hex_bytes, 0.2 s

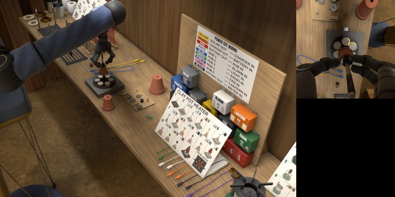R -276 1263 1903, -5 100 -3, -82 -6 -57, 31, tips 0 -27 159, 15 26 160, -15 26 160. Base. Camera 1439, 1 63 78, 100 -1 0

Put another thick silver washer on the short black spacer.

7FF8077A2800800800CBB800800800800800800800800800800800800
